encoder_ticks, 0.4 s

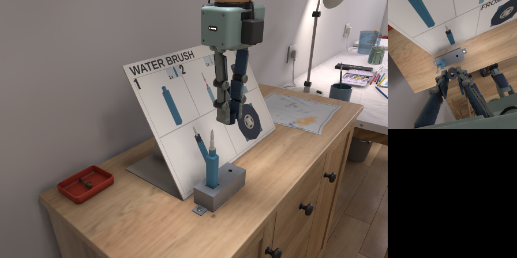R joints -21 14 1 88 0 78 -149, 466 174 195, 1 0 -100, -15 -99 0, 21. Torso joints 196. Base. Camera 185 617 417, 57 -69 -45, -78 -63 -2
1807,2203,2058,3051,2042,2934,348,21,196,0,0,2048

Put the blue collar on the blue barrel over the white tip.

1770,2252,2067,3004,2037,2932,341,0,196,0,0,2048
